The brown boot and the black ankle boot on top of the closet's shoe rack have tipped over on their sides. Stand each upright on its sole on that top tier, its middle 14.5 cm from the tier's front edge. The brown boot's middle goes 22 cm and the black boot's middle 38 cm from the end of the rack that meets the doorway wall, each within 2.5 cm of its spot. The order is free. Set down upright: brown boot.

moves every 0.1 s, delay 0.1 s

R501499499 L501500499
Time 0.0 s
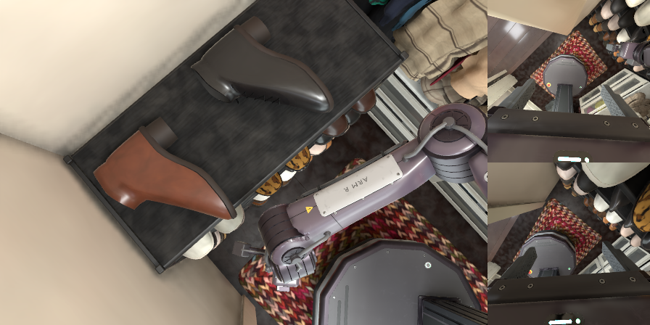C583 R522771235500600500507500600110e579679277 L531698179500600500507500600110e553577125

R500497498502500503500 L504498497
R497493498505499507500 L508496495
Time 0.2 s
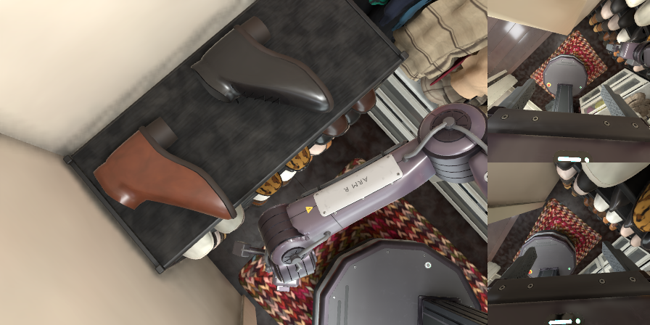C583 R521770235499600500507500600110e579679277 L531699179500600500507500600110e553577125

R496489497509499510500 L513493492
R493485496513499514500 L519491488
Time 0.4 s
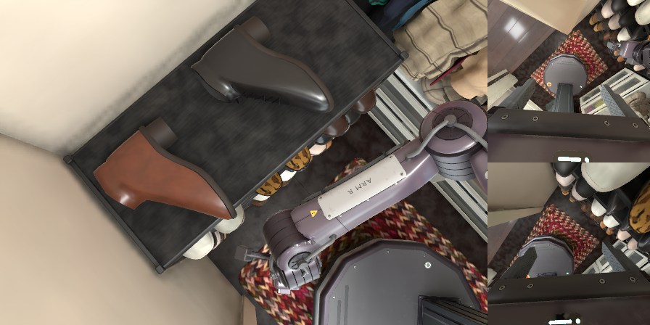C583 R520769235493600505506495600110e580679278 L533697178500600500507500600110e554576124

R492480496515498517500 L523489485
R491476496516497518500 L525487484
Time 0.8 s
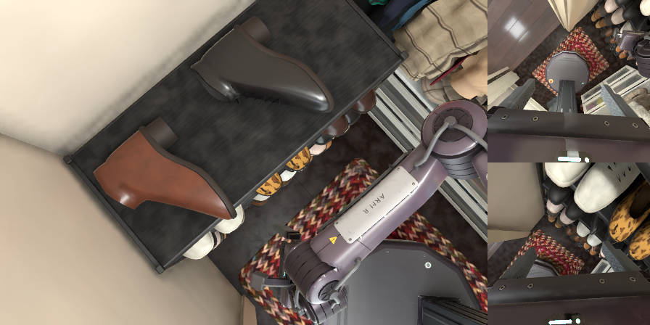C583 R517759233468591527507474596110e580679278 L543692172500600500507500600110e558572117

R491459501516494513500 L519491488
R491454504514493508500e522528484 L514493492
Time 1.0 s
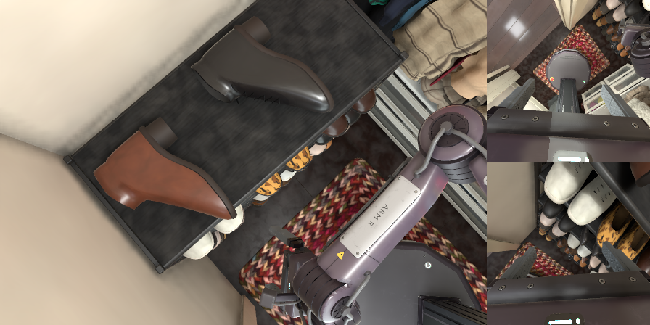C583 R515751233457583537506462592110e579680277 L548690169500600500507500600110e561570113

R490455510509494503500e537535481 L508496495
R492460516504496499500e539531479
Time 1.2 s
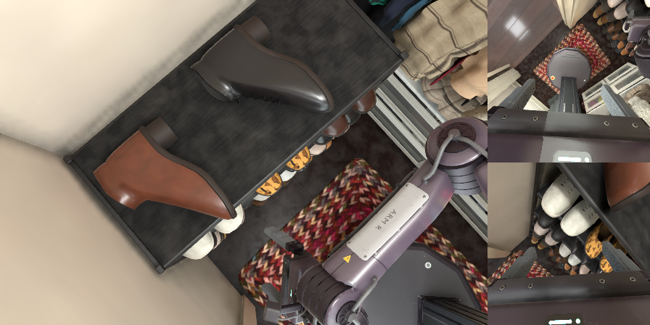C583 R512743233452578540504456590110e584685274 L549689168500600500507500600110e563569110

R489463520500497497500e534528474 L502499500
R484467524495500495500e527528461
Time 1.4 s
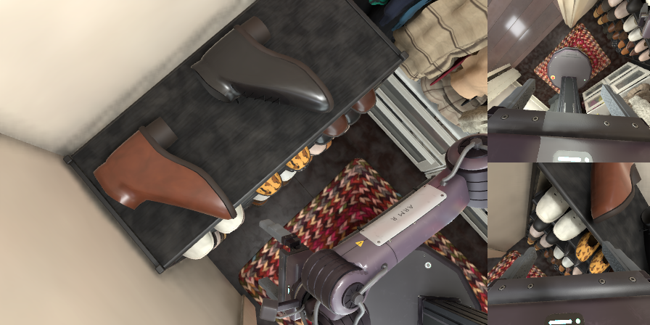C583 R510732238451577541500453588110e593692269 L550689167500600500507500600110e563569110

R480471528490503496500e514526450
R477477531487507498500e497518451
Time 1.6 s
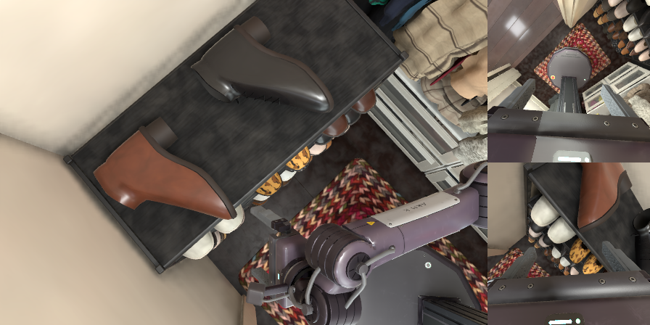C583 R507727242454580538499456590110e600699260 L550688168500600500507500600110e563569110

R472482531485509501500e481508460
R468486529484511505500e472499479
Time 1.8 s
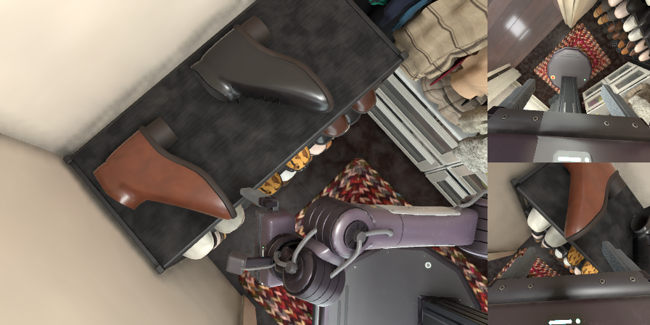C583 R500721251458585530504468595110e600704248 L550688168500600500507500600110e563569110

R468489527484513508500e473494498
R471493523486512509500e481493512
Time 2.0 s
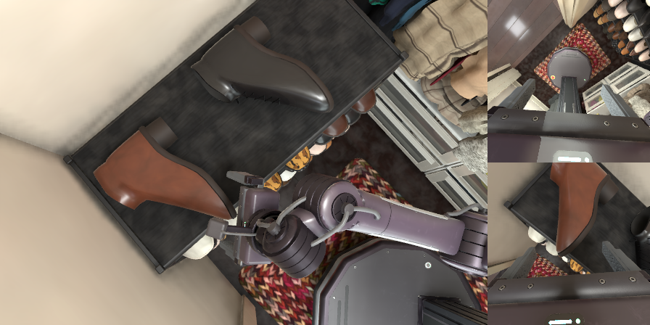C583 R493719257456587523514481597110e594704242 L550688167500600500507500600110e563569110

R476495518489510508500
R482495513492508507500
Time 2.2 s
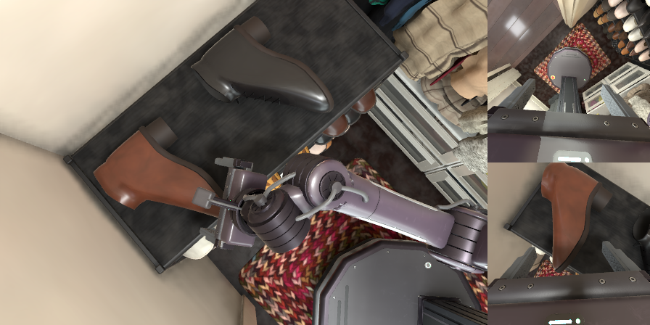C583 R487718262453586519523492597110e589702243 L550689168500600500507500600110e563569110

R487496508495506505500
R494498503498503503500
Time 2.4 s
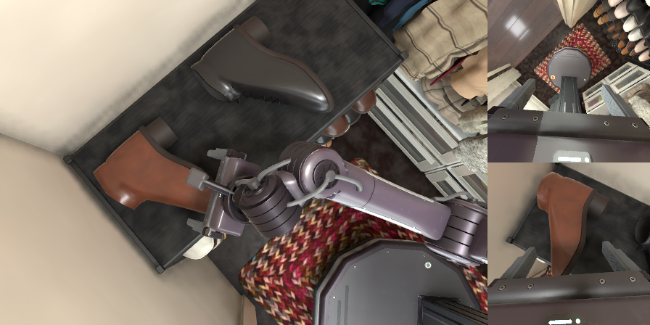C583 R483717265450585517529498596110e588701246 L550688168500600500507500600110e563569110

hold
hold
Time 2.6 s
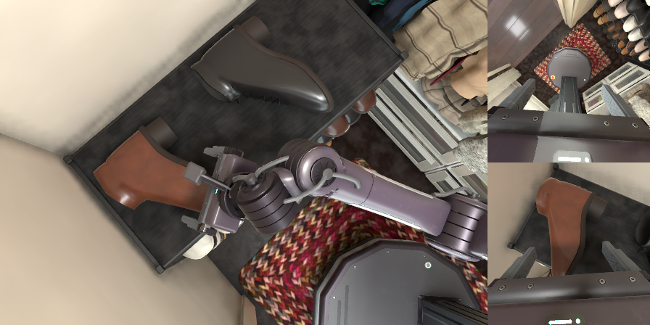C583 R482717266449585517531500595110e587701248 L550688168500600500507500600110e563569110

L501500499
hold
hold
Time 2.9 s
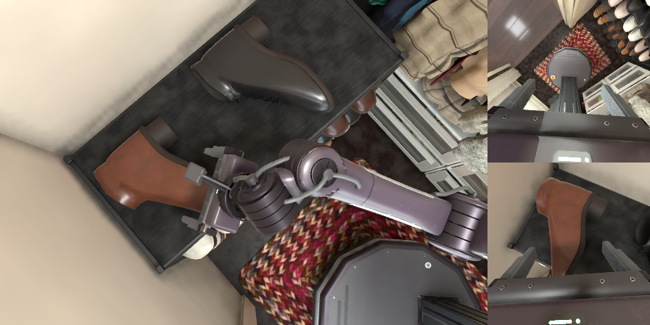C583 R482717266449584517531500595110e588701248 L550688168500600500507500600110e563569110

R502498498 L502500498
hold
R502498498
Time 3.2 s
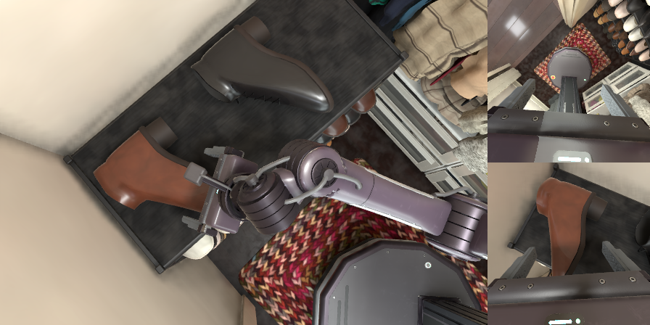C583 R482717266449584517531500595110e588701248 L550689168500600500507500600110e563569110

hold
hold
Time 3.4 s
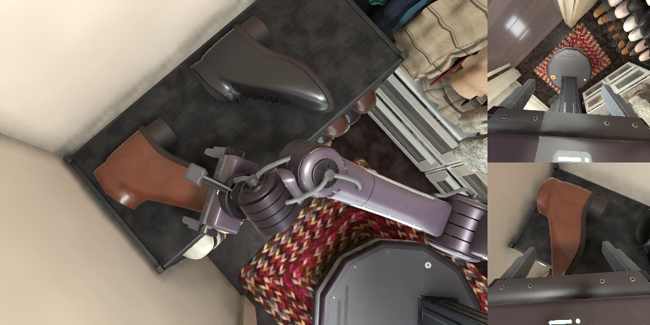C583 R483717265449584517531500595110e588701247 L550689167500600500507500600110e563569110

R496510500
R491521500499499500500
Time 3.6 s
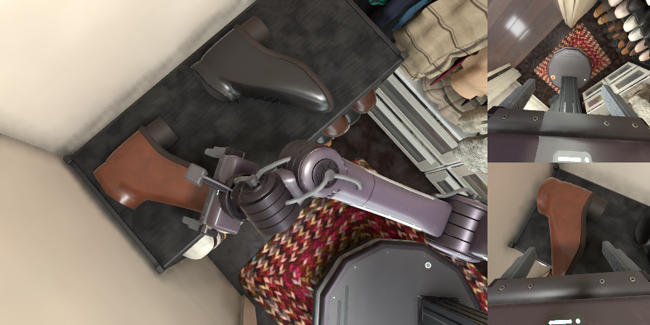C583 R482717265449584517531500595110e588701247 L550688167500600500507500600110e563569110

R488530503
R486533503
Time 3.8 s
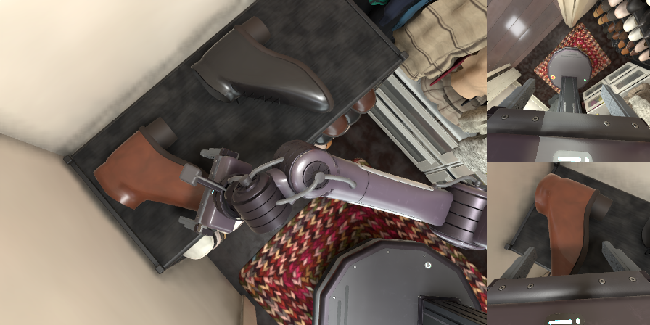C583 R479723266449585516530500595110e589700252 L550688167500600500507500600110e563569110

R487530504
R488523503
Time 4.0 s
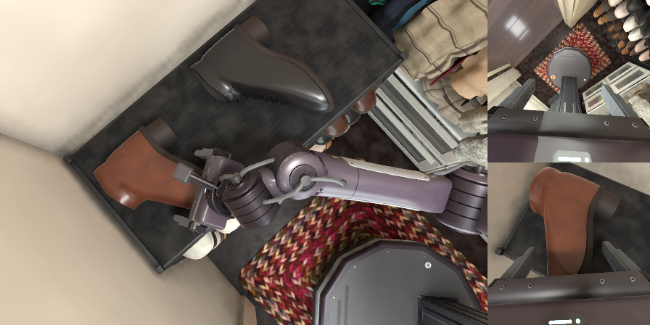C583 R476731267450585516530500595110e590698258 L550689168500600500507500600110e563569110

R490516502
R494511501
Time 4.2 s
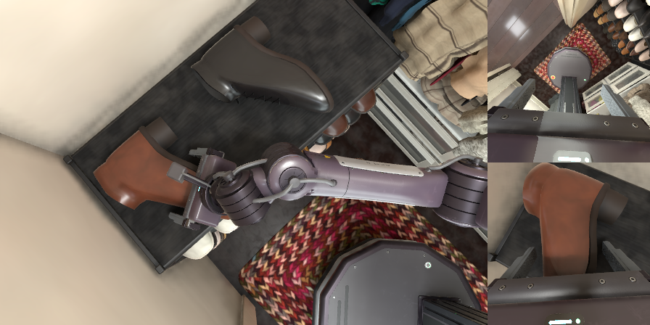C583 R473736268449585516530500595110e589696261 L550689168500600500507500600110e563569110

R498505500
hold
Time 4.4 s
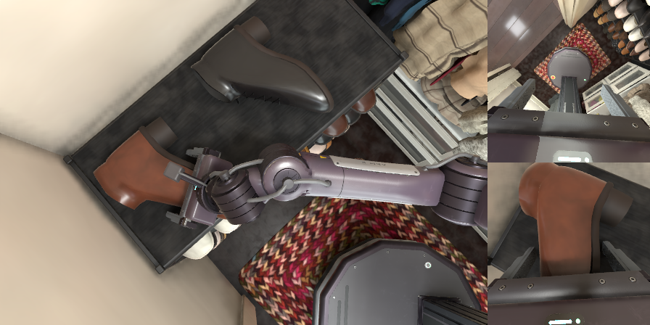C583 R472738268449585516530500595110e588695261 L550689167500600500507500600110e563569109

R501499499
hold
R501499499500500500460
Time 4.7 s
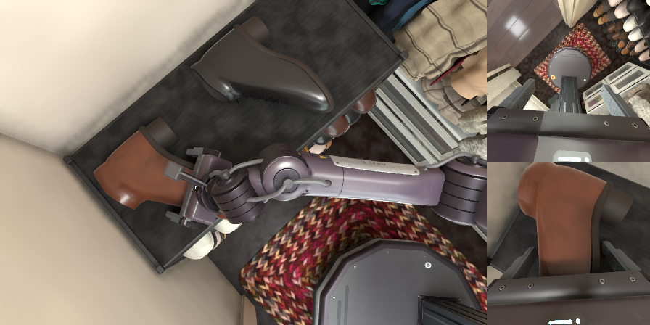C583 R472738268449585516530500595110e588695262 L550688167500600500507500600110e563569110

R501499499500500500460
R501499499500500500460
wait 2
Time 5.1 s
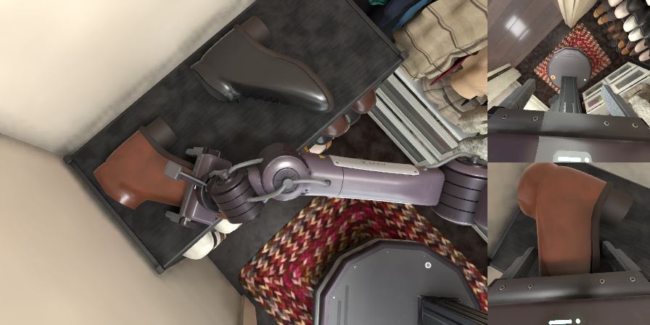C583 R472738268449585515530501595109e588695262 L550689167500600500507500600110e563569110

R501499498500500500460
R501499498500500500490
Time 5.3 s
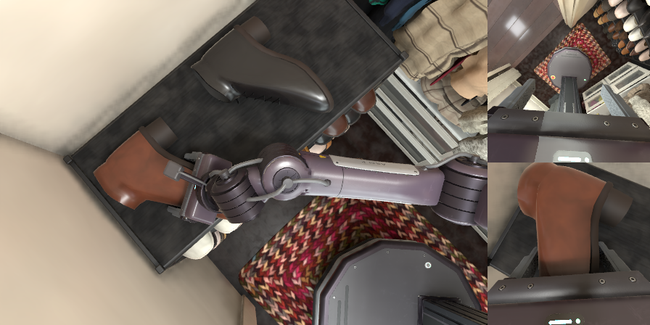C583 R472738268449585515530500595090e588695262 L550689167500600500507500600110e563569110

R501499498500500500490
R503498498500500500490
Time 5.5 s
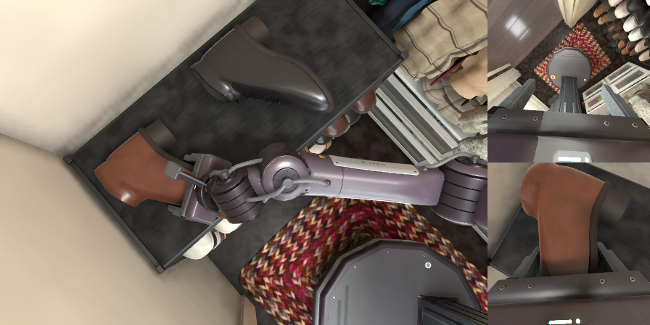C583 R472738268449585516530500595085e588695262 L550689168500600500507500600110e563569110

R511495498500500500490
R521491497500500500490
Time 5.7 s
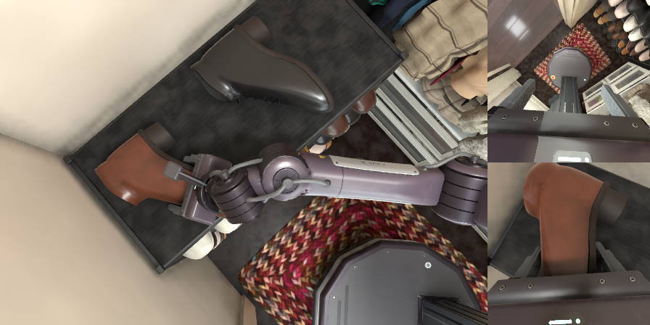C583 R472738268449585515530500595082e588695261 L550689167500600500507500600110e563569110

R533490496501498501490
R542493495501497501490
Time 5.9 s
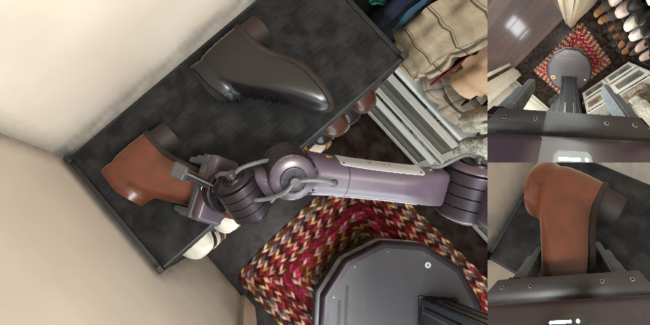C583 R476737268450585515530500596081e592697261 L550689168500600500507500600110e563569109

R546495495500497501490e538506500
R544496495500496501490
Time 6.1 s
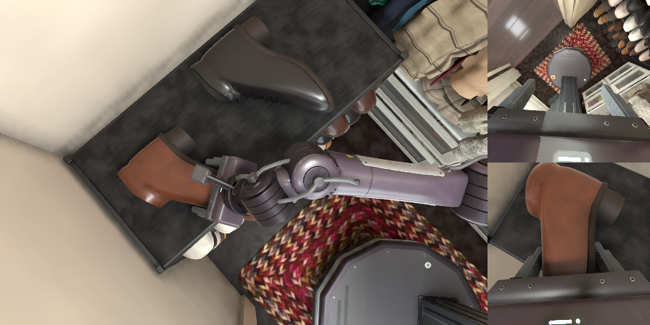C583 R485736267449585515527500596079e600699261 L550689167500600500507500600110e564569109

R538499496500497501500
R531502496500498501500
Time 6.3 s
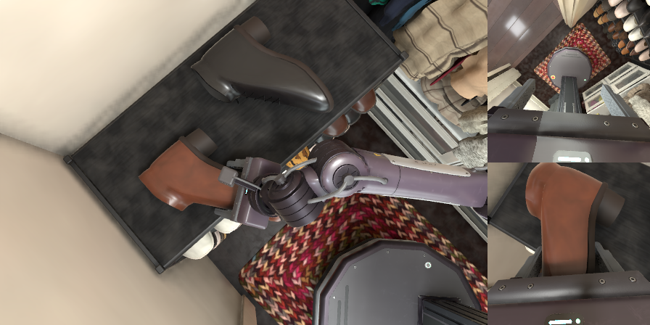C583 R495736266448585513524500597079e609700260 L551688167500600500507500600110e563569109

R522503497500498500500
R515504498
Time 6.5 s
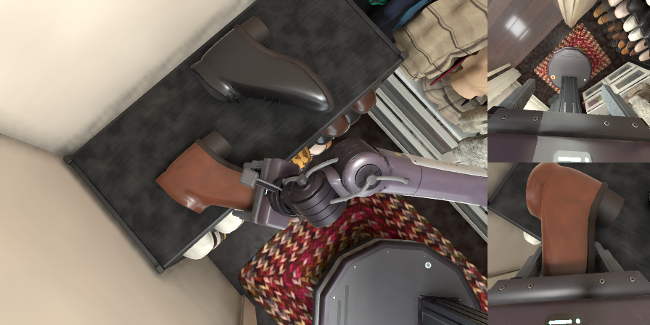C583 R502737265448585512523500597078e616700260 L550688167500600500507500600110e563569110

R508502498
R503499499501500501500
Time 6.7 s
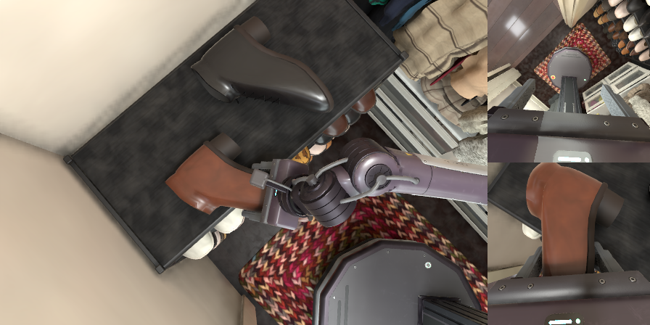C583 R506738265448585511522501598078e619700260 L550688167500600500507500600110e563569110

hold
hold
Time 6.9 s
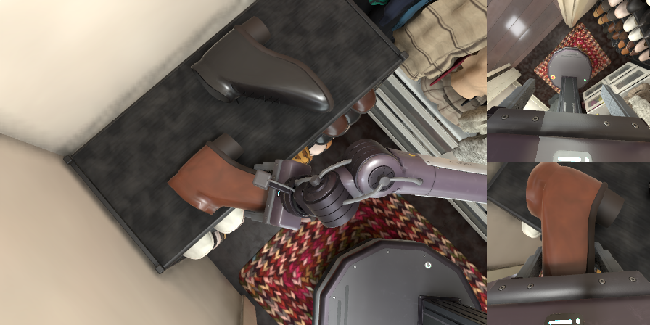C583 R506738265448585511522500598078e620699261 L550689167500600500507500600110e563569110

R501499499500500500532
hold
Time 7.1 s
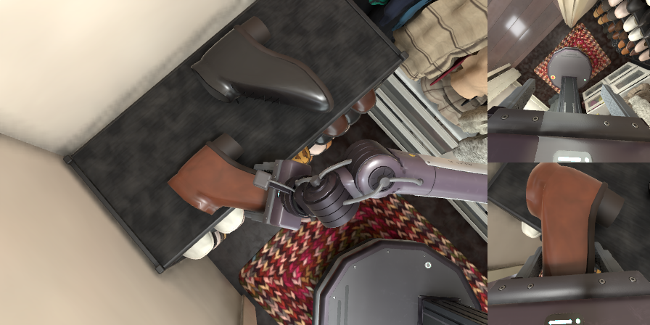C583 R506738265448585511522500598078e620699261 L550689167500600500507500600110e563569110

hold
hold
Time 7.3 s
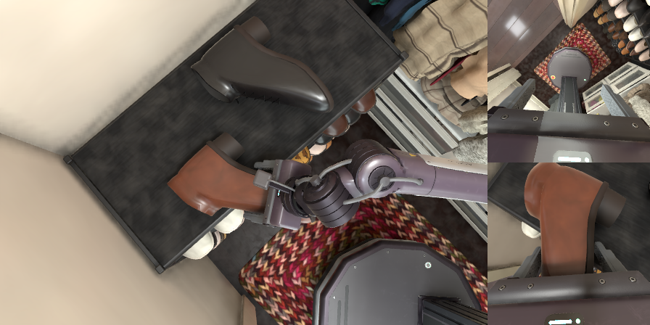C583 R506738265448585511522500598092e620699261 L550688167500600500507500600110e563569110

hold
hold
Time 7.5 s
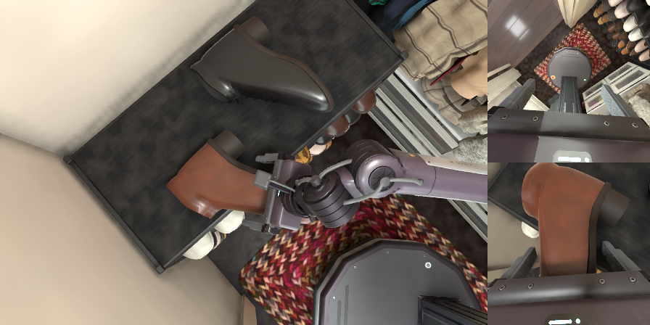C583 R506738265448585511522500598110e620699261 L550689167500600500507500600110e563569110

R502498499
R507490498
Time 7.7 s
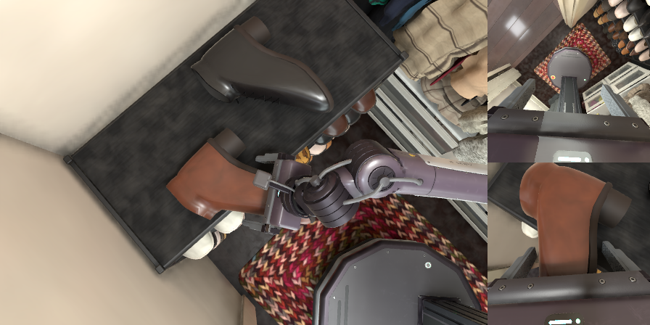C583 R506738265448585511522500598110e620699261 L550689167500600500507500600110e563569110

R512480496500499501500
R511470494498497504500e499505488
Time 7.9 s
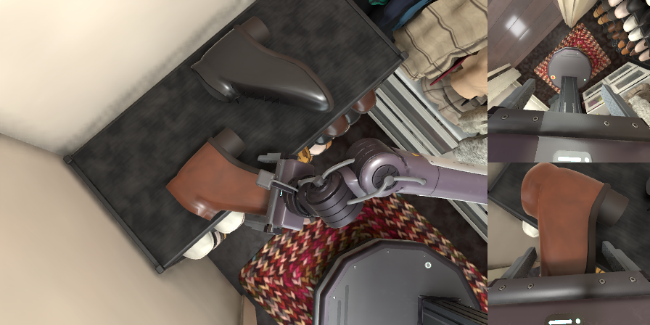C583 R508735264448585511521500598110e620700260 L550689168500600500507500600110e563569110

R507464492496495508500
R495465491495491513500
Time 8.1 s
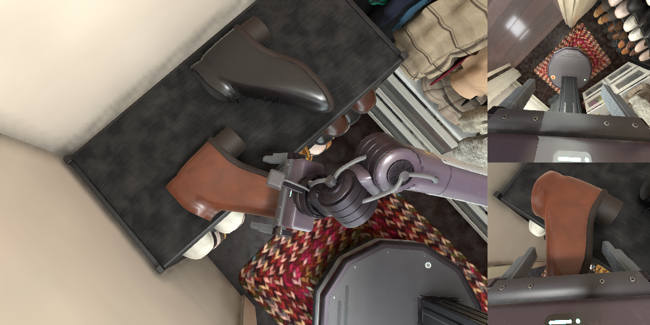C583 R510728263444582508519503598110e621701257 L550688167500600500507500600110e563569110

R483472489496488518500e511501493
R477481490503490521500e522501487
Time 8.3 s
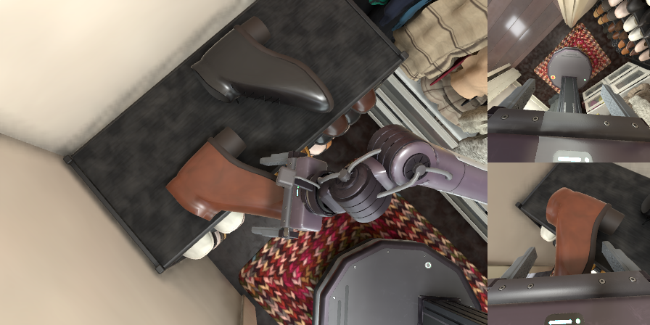C583 R507721261435576500510508599110e622701256 L551688167500600500507500600110e563569110

R477490491512494521500e528500484
R482499493518498517500e524502477
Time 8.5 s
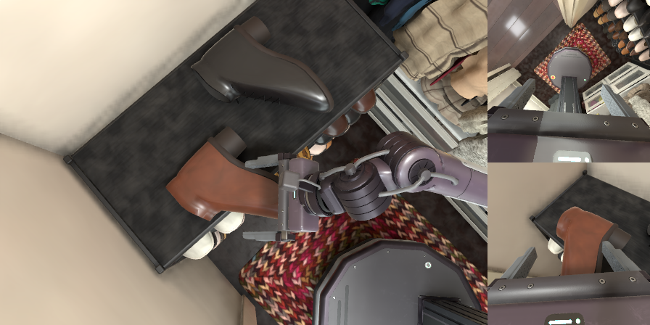C583 R503718260426567497503508600110e626701253 L550689168500600500507500600110e563569110

R488506494522502513500e517504470
R492511495524505509500e509504471
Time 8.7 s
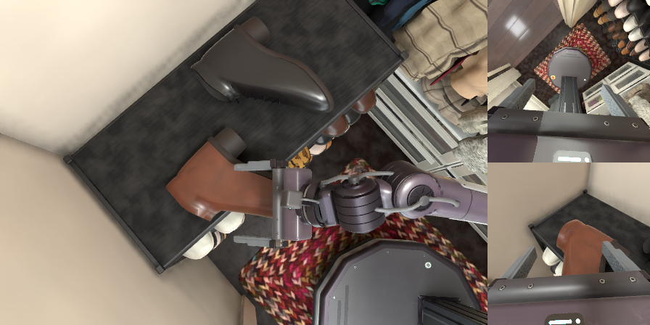C583 R498718258416555506502491600110e631701249 L550689167500600500507500600110e563569110

R496514495525506505500e501503482
R499516496526507501500e493504490
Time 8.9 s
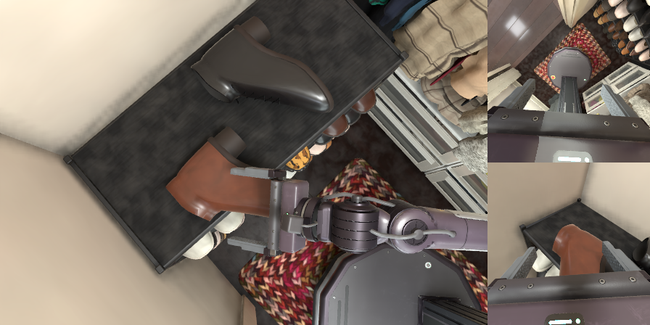C583 R496720257414547519506473596110e634702242 L550688167500600500507500600110e563569110

R503517496526508499500e488506489
R506516495526508497500
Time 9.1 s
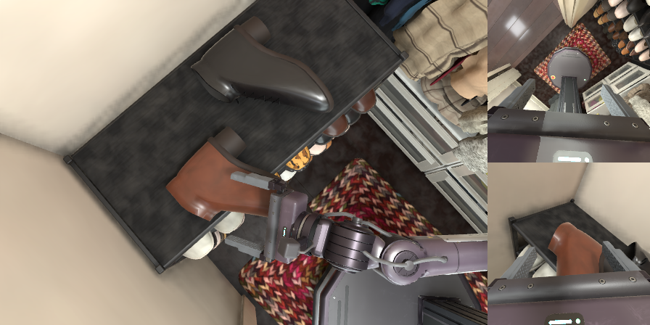C583 R496724256415542532511455589110e633703240 L550689167500600500507500600110e563569110

R509515495525509495500
R511513495524509493500
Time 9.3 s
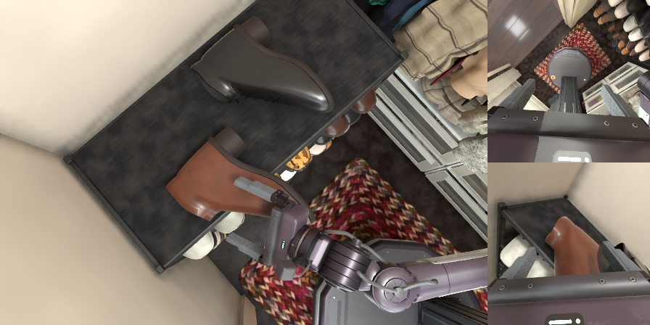C583 R497727256418538542514442580110e630704237 L550689167500600500507500600110e563569110

R514511495524509492500
R517510496523509491500
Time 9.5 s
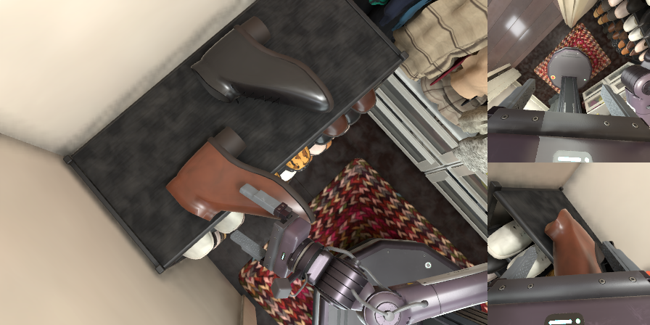C583 R500730255424532557516424564110e626706233 L550688167500600500507500600110e563569110

R520508496522509489500
R523506496522509489500
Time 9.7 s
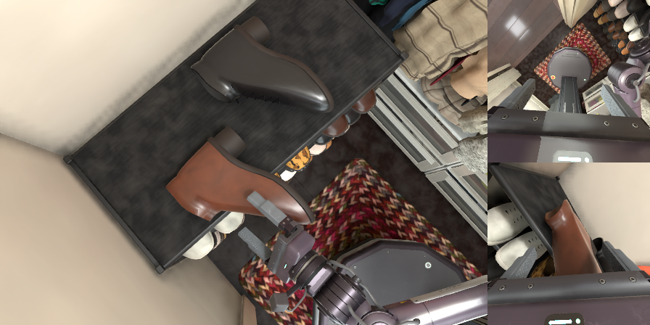C583 R504732254431527567513413548110e623706229 L550689167500600500507500600110e563569110

R525505496522509489500e494498470
R525502496519508489500e499496467
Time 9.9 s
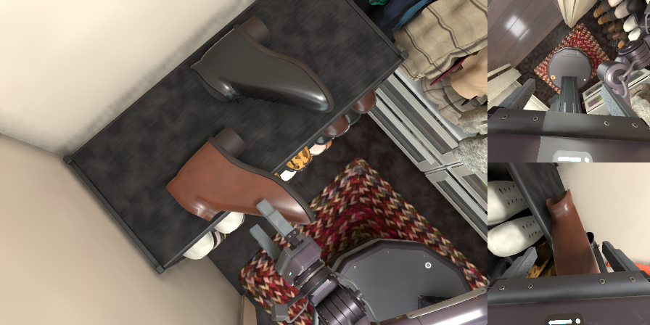C583 R509734253437520575508406532110e621707225 L550688167500600500507500600110e563569110

R524501496515507490500
R519500497512506493500e495500493
